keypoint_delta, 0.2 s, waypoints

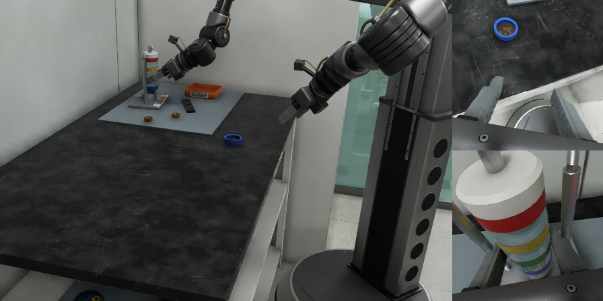R -243 468 1709, -86 50 11, 13 0 99, 53. L 201 453 1316, -46 76 45, 70 0 72, 62. Base. Camera 1348, 2 39 92, 100 -4 0

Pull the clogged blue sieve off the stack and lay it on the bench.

R495499500501500508499500492 L500500500500500500500500500 B500500500
